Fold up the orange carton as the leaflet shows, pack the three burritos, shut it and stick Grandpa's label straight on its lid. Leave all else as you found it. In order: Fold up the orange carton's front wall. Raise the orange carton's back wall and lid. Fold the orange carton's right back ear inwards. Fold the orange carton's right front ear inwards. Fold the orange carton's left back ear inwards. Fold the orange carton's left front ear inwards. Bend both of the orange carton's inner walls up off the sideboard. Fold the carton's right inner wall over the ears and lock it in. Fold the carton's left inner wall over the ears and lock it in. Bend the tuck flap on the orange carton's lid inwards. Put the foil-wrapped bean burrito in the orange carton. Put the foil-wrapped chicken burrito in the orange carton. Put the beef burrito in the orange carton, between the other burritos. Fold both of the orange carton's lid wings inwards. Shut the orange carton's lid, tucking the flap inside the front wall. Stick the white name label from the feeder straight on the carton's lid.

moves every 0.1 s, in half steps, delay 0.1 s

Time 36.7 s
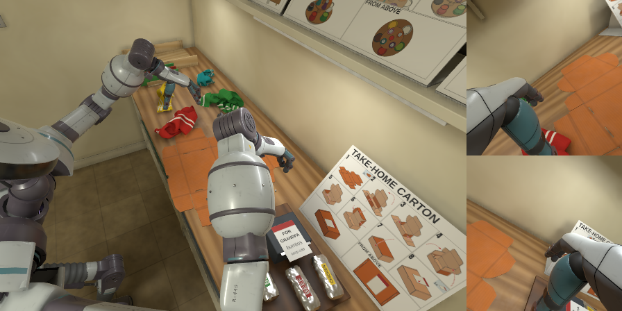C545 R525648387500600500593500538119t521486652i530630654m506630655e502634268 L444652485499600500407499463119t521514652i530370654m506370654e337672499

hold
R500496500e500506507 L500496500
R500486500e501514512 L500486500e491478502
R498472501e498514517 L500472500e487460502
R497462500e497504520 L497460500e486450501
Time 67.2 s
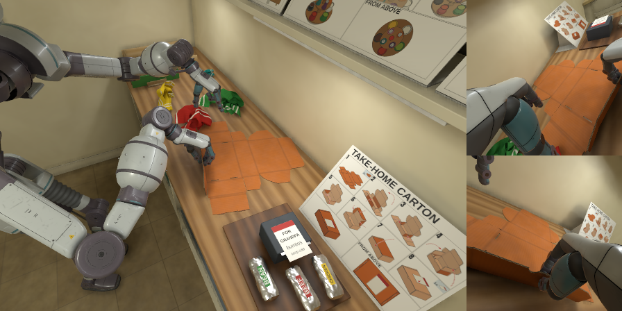C545 R470682431512599499599488498000t520548652i529564653m505569654e412667324 L472660493501600499402501520071t521506653i522383656m508446593e362651560

L474500540500462502500
L474502540502462502500
L472502540502460500500
L474500538502462500500
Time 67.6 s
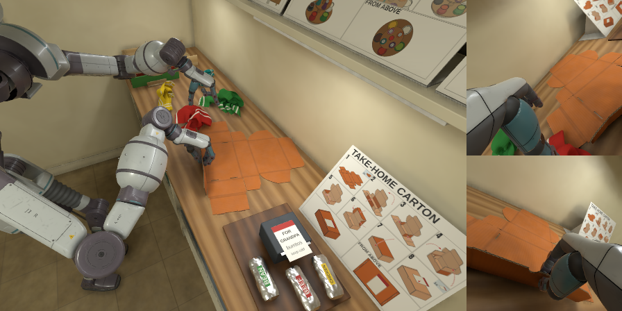C545 R470682431512599499599488498000t520548652i529564653m505569654e412667324 L466660501500600499400500492071t521506653i522383656m508446593e355650563

L484500524502476500500
hold
L502502500500500502500
hold
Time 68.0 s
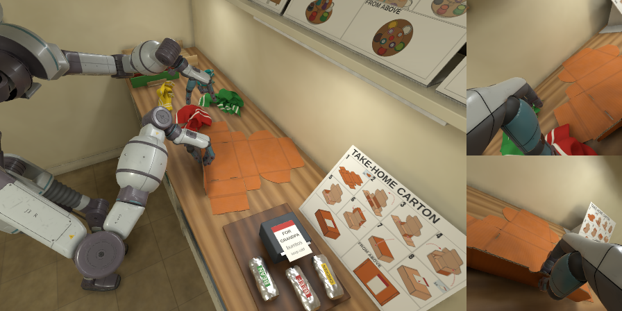C545 R470682431512599499599488498000t520548652i529564653m505569654e412667324 L463660506501600500403501477071t521506653i522383656m508446593e352650565

hold
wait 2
Li500494498m500500501
Lt500502500i502492498m500499514
Lt500505500i505489498m499488538
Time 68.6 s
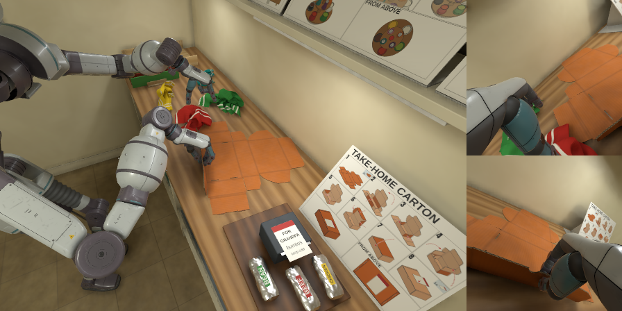C545 R470682431512599499599488498000t520548652i529564653m505569654e412667324 L464660506500600500403500478071t521506653i522383656m508446593e353650565

Rt508523491m501488494 Lt500506499i507488497m498454556
Lt500506499i506490498m498428546
Lm499437523
Lm500468504
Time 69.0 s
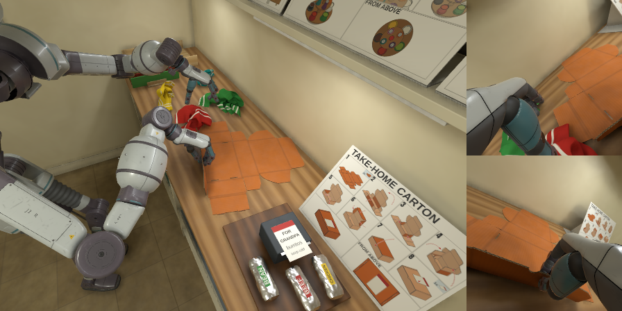C545 R470682431512599499599488498000t520548652i529564653m505569653e412667324 L464660506500600500403500478110t521513652i529373654m506392654e353650565

Lm500488499
hold
hold
L502512502t500492501i500506501m500504500
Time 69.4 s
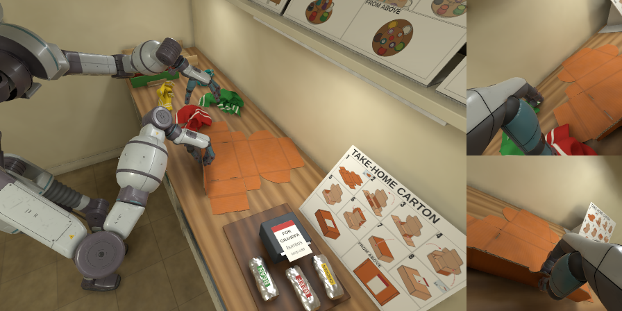C545 R470682431512599499599488498000t520548652i529564653m505569653e412667324 L464660506500600500403500478119t521514652i530370653m506370654e353650565

L502524502t500488501i500510501m500509500
L502530502t500486501i500512501m500512500
L504530502t500488500i500511500m500511500
L504530502t500493500i500510500m500511500
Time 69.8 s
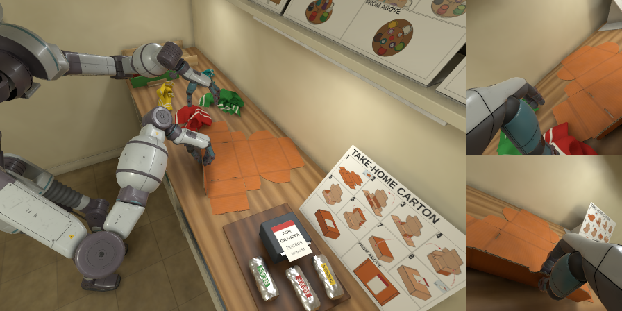C545 R470682431512599499599488498000t520548652i529564653m505569653e412667324 L464665506500600500403500478099t522501653i530382655m506380654e351651564

L502528502t500493500i500504500m500511500
L502528502t500495500i500505500m500505500
L502530502t500497500i500501500m500500501
L504530502t500494500i500504500m500499500
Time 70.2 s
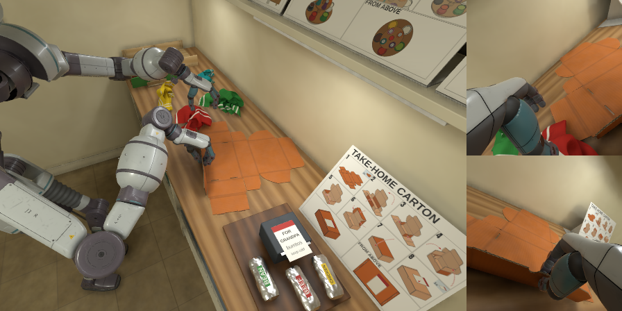C545 R470682431512599499599488498000t520548652i529564653m505569653e412667324 L464671506500600500403500478082t522493653i530390655m506391654e349653564

L504528502t500499500i500501500m500502500
L504528502t500497500i500502500m500501499
L502530502t500502500m500502500
L502530502
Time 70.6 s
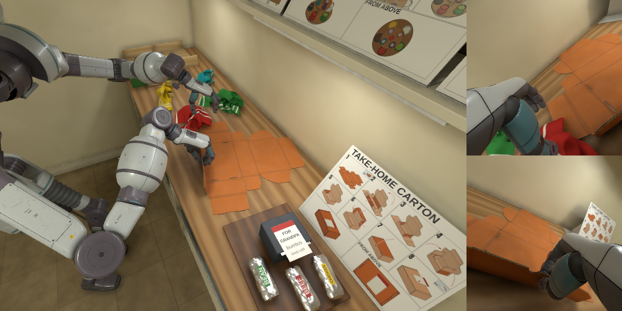C545 R470682431512599499599488498000t520548652i529564653m505569653e412667324 L465677507500600500403500478078t522490653i530392655m506391654e348655564

L502532502e490502500
L502540502m500501500
L502548502
L500554500
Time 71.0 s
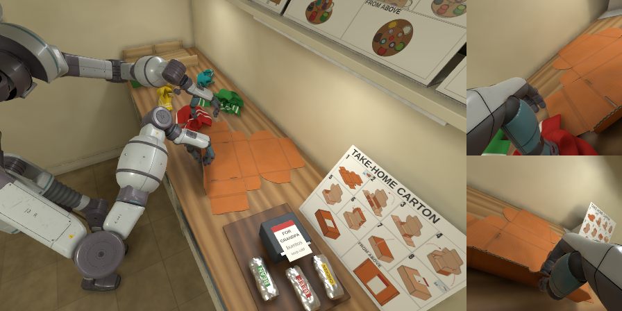C545 R470682431512599499599488498000t520548652i529564653m505569653e412667324 L465684507500600500403500478079t522491653i530392655m506392654e345656563

L500550500
L500532500
hold
Lt499499500
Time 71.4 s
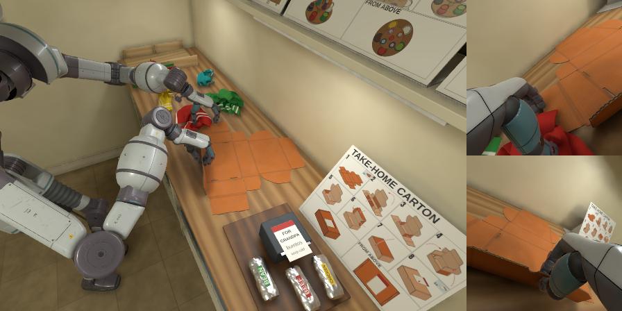C545 R470682431512599499599488498000t520548652i529564653m505569653e412667324 L465692507500600500403500478079t522492653i529392655m506393654e343659562

Lt500497500i500502500m500502500
Lt500494500i500505500m500505500
Lt500494500
Lt500494500i500505500m500505500
Lt500494500i500505500m500505500
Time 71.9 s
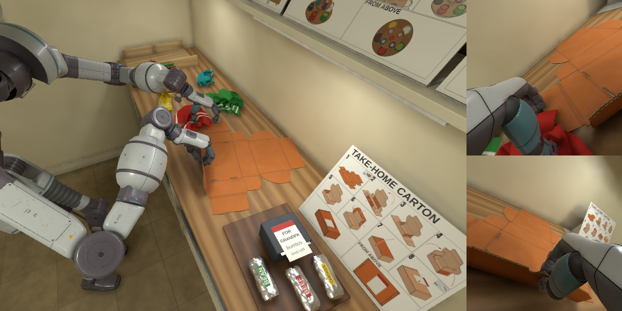C545 R470682431512599499599488498000t520548652i529564653m505569653e412667324 L465692507500600500403500478073t522489653i529394654m506396654e343659562

Li500505500m500505500
Lt500495500i500505500m500505500
Lt500495500i500505500m500505500
Li500505500m500505500
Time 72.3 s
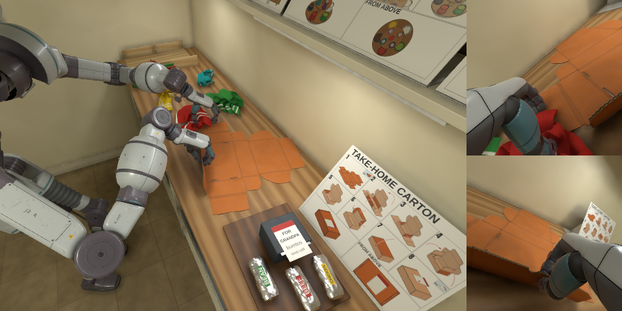C545 R470682431512599499599488498000t520548652i529564653m505569653e412667324 L465692507500600500403500478066t522486653i529397654m506402654e343659562

Lt500495500i500505500m500505500
Li500505500m500505500
Lt500495500i500505500m500505500
Li500505500m500505500
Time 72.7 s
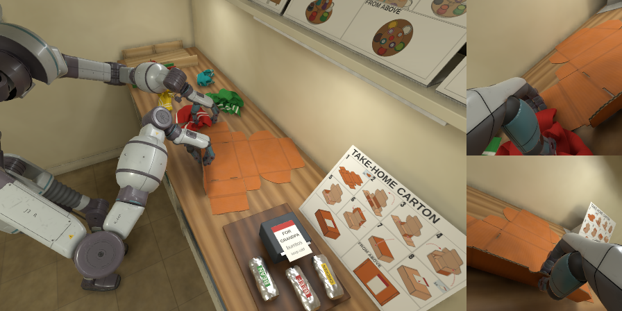C545 R470682431512599499599488498000t520548652i529564653m505569653e412667324 L465692507500600500403500478059t522484653i529401655m506408654e343659562

Lt500495500i501505500m500505500
Lt500495500i501505500m500505500
Lt500494500i500505500m500505500
Li500505500m500505500
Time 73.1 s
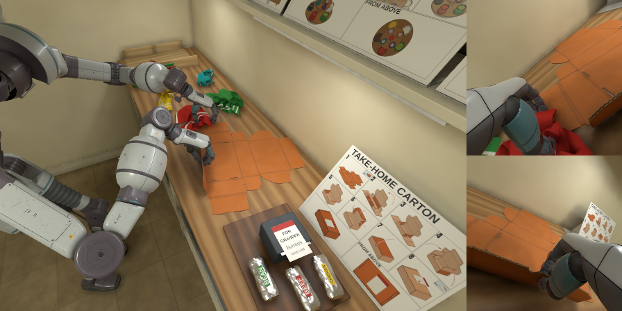C545 R470682431512599499599488498000t520548652i529564653m505569653e412667324 L465692507500600500403500478052t521482653i530405655m506414654e343659562

Lt500499500i500505500m500505500
Li500505500m500505500
Li500506500m500505500
Li500506500m500505500
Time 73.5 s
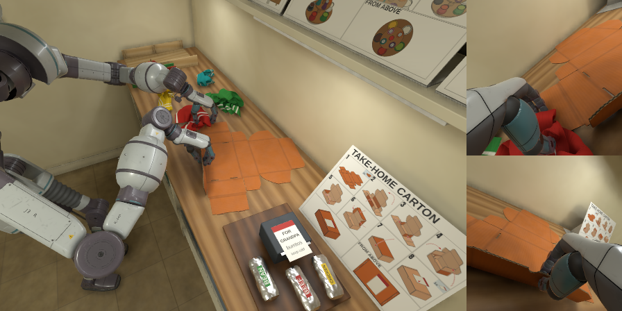C545 R470682431512599499599488498000t520548652i529564653m505569653e412667324 L465692507500600500403500478047t521482653i530409655m506420654e343659562

Li500506500m500505500
Li500507500m500505500
Li500507500m500505500
Li500507500m500506500
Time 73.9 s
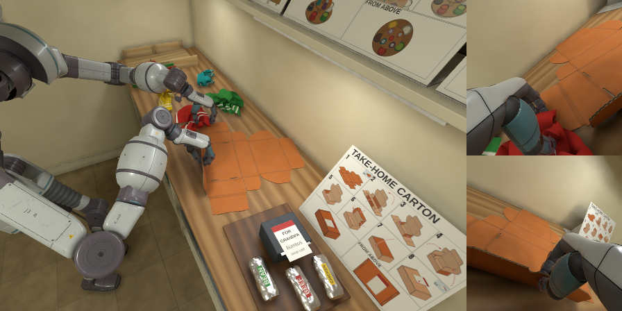C545 R470682431512599499599488498000t520548652i529564653m505569653e412667324 L465692507500600500403500478042t521483653i530415655m506426655e343659562

Li500508499m500506499
Li500508499m500507499
Li500508499m500507499
Li500506500
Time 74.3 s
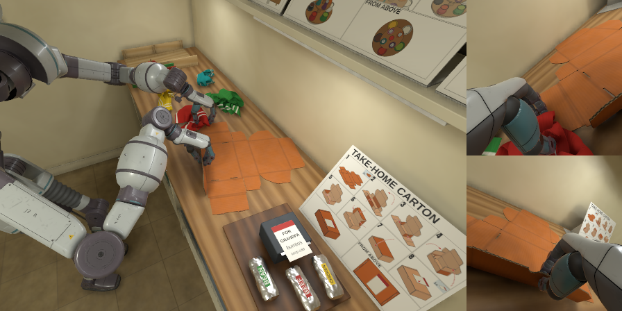C545 R470682431512599499599488498000t520548652i529564653m505569653e412667324 L465692507500600500403500478036t521483653i530423655m506431655e343659562

Li500506500m500506499
Li500506500m500506499
Li500507499
Li500508499
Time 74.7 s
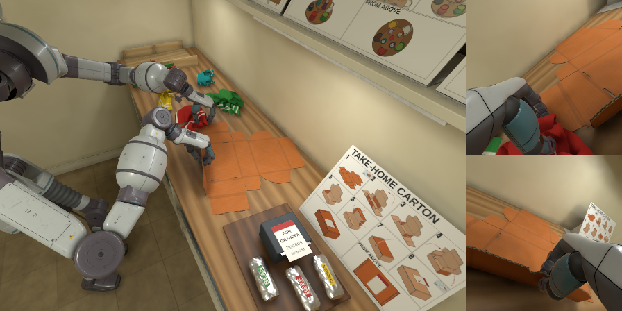C545 R470682431512599499599488498000t520548652i529564653m505569653e412667324 L465692507500600500403500478032t521483653i530428655m506435656e343659562

Li500508499m500502499
L500504500i500508499m500502499
Lt500487499i499505498m500504498
Lt501481498i499508496m500506497
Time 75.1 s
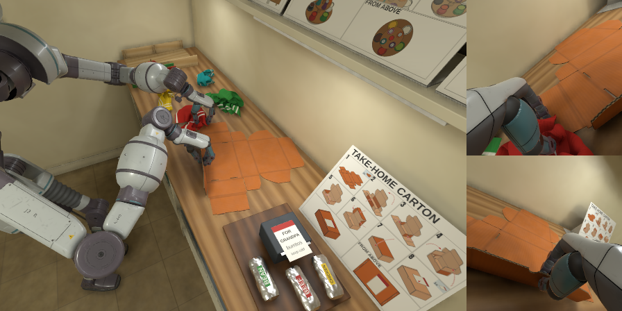C545 R470682431512599499599488498000t520548652i529564653m505569653e412667324 L465692507500600500403500478029t521484653i531433656m506437656e343659562

Lt501476497i499511495m501508496
L498500500i499512496m501507497
L492482500t502484497
L482462498t502486498i499511497
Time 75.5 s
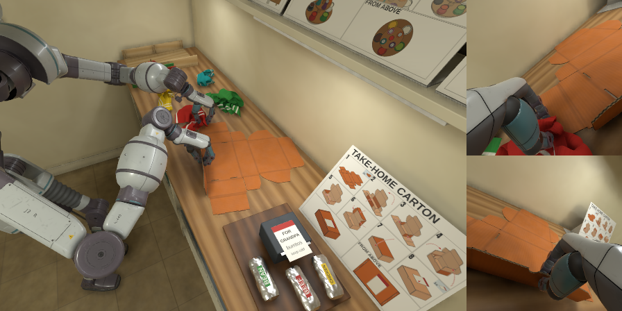C545 R470682431512599499599488498000t520548652i529564653m505569653e412667324 L465692507500600500403500478014t521472652i530435654m506439655e343659562

L462464492t502487498i500511496
L444482486t502487498
Rt509523491i501490495m502487493 L434496484t502487498i499512496
L434498484e458474526
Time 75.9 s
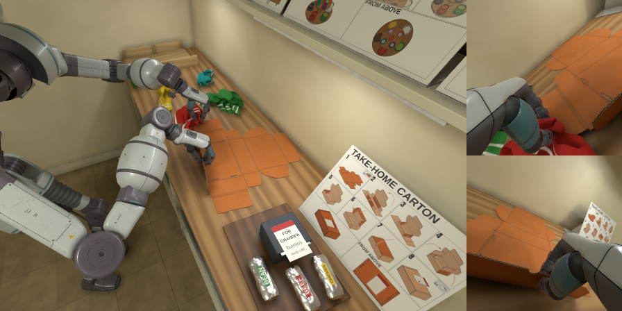C545 R470682431512599499599488498000t519547652i529563653m505570654e412667324 L458686506500600500403500478008t521468652i530438654m506440654e339656565

L434506482t501487498
Ri499492497m500483492 L438512484t501487497
L450526488t502486497
L466534492m500504498
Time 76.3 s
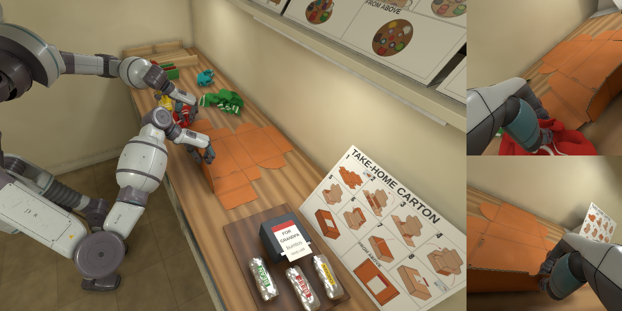C545 R469682431512599499599488499000t519547652i530561652m507572655e412667324 L444687502501600500403501478007t521467653i529439655m506440654e330651570

Rt513524491i500494498m501482491 L484526496t501491498i500502499m500496499
Lt501500500i501485502m499481502
Lt501506500i501474500m500476500
Lt501509501i500475500m500480500
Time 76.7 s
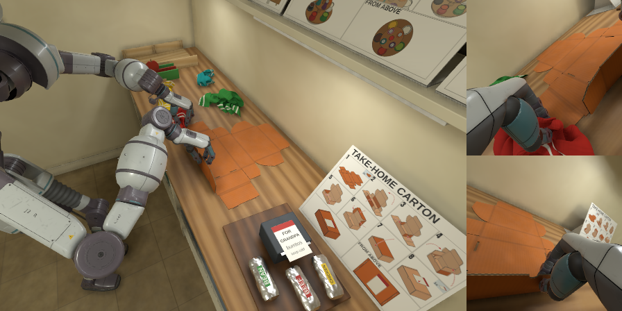C545 R469682432512599499599488499000t517546652i530560652m506573655e412667324 L440691501500600500403500478010t521465653i530435655m506434654e326651571

L502502500t500509501i500479497m500485499
Lt500507501i500492499m500493500
Rt514525491i499495497 Lt500502500i500499500m500496500
Lt500499500i500503501
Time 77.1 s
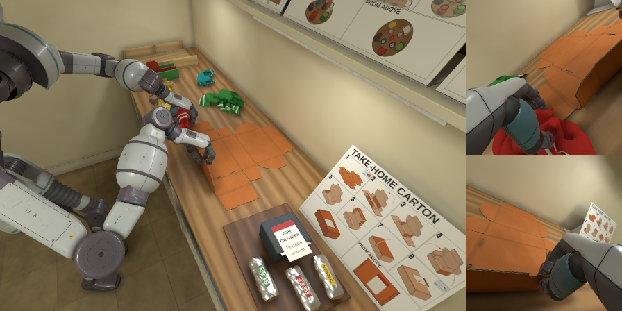C545 R470682432512599499599488499000t518546652i530560652m506572655e412667324 L440691501500600500403500478045t521474654i530407654m506411655e326651570

hold
L500496500t500501500i500501500m500498500
L500470500t500505500i500496500m500494500
L500442500t500508499i500491499m500489499
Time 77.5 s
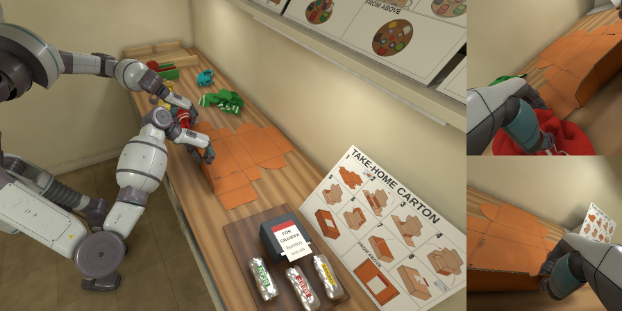C545 R470682432512599499599488499000t519546652i529561652m506572655e412667324 L440691501500600500403500478044t521474654i530410655m506410655e326651571

L502428500t500507500m500492500
L500428500i500496500m500497500
L500426500
L500430500
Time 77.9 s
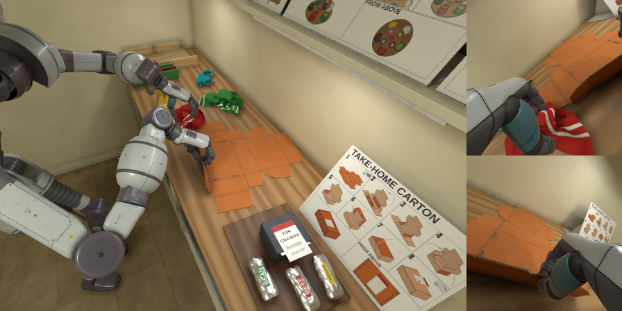C545 R470682431512599499599488498000t521547652i529562652m506569654e412667324 L440678501500600500403500478061t521482653i530401654m506400655e330647572

L500456500m500501500
hold
hold
L502500502
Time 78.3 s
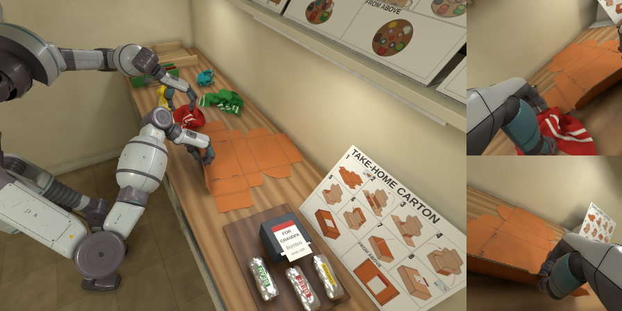C545 R470682431512599499599488498000t521547652i529562652m506569654e412667324 L440668501500600500403500478061t521483653i530402655m506401655e333645572

L502500500
Rt513525490m501485492 L510502506t500497500i500503500m500503500
L534508526t500494500i500506500m500505500
L556514546t500495500m500505500
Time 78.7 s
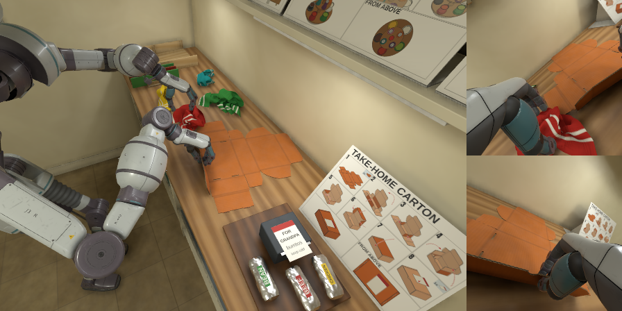C545 R470682431512599499599488498000t521547652i529562652m505569654e412667324 L440668501500600500403500478060t521482653i530402655m506402655e333645572

L566522552t500495500i500505500m500505500e512500498
L558532546t500496500i500505500m500505500
L536548530t500496500m500505500
L516562512t500499500i500501500m500501500
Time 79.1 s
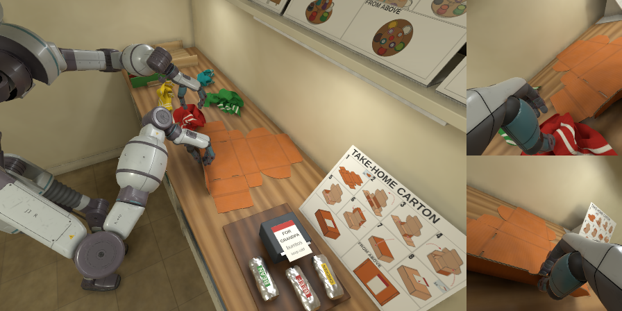C545 R470682431512599499599488498000t521547652i529562652m505569654e412667324 L452672511499600500403499478047t521476654i530409655m506409655e336646572

L506570502t500495499i500504499m500502499
L502568500t500498500i500501500m500501500
L500562500t500496500i500503500m500502500
L496550498t500501500i500499500m500500501
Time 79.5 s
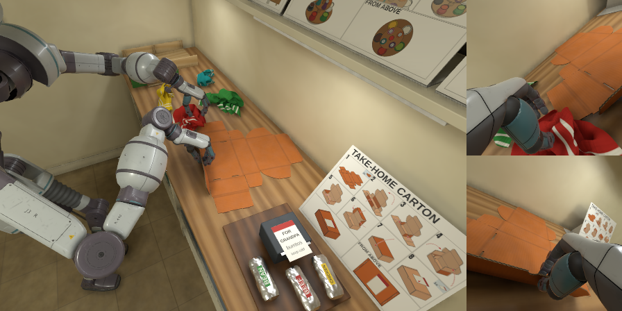C545 R470682431512599499599488498000t521547652i529562652m505569654e412667324 L454686512500600499403499478039t522472653i530413654m506412654e333650570

L486536494t500501500
L474522490
L464510484
L456506482
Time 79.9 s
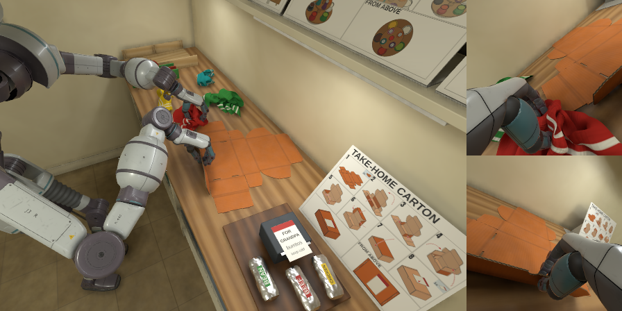C545 R470682431512599499599488498000t521547652i529562652m505569654e412667324 L451693511500600500403500477040t522471653i530411654m506412655e329652570

L452506480
L452506480t499502500i500504500
Ri500495498 L454508480
L460496482i501506500e484476512
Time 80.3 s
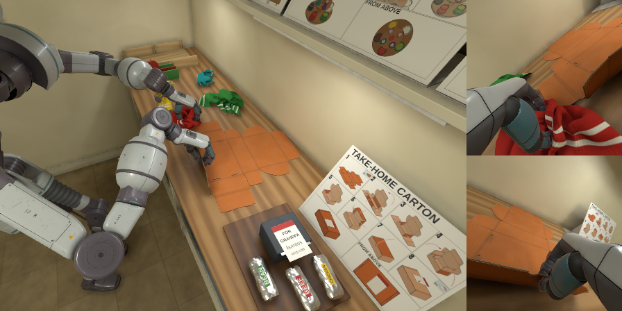C545 R470682431512599499599488499000t520547652i529562652m505570654e412667324 L442693508501600500403501477042t522472653i529408655m506412655e324649572

L474462486
L490426492i501507499
L502406494t500499500
L504416490500506502500i500500499
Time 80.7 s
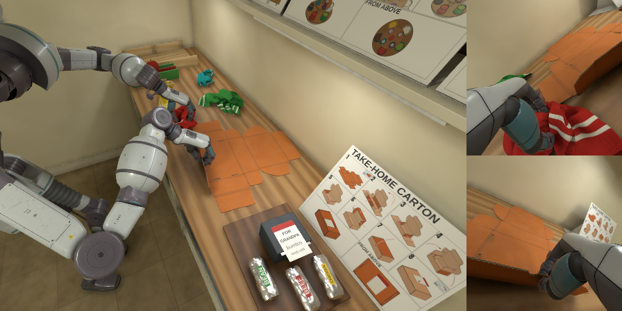C545 R470682431512599499599488499000t521547652i530563653m505570654e412667324 L437685505501600500403501477040t521473653i530414655m506412655e323644574

L504448488502520500500i500497500
L504478486504534500500
L504492484504540500500
L504496480502540498500
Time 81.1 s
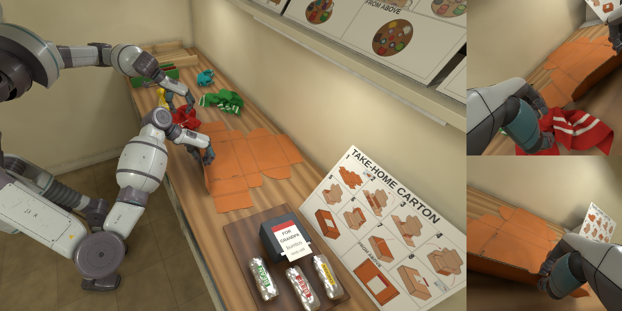C545 R470682431512599499599488498000t521547652i530563653m505569653e412667324 L438673503501600501401501490040t521472653i530413654m506412655e326639576

L506500478502540498500
L506502478502540498500
L506502478502540498500
L506502478502540498500
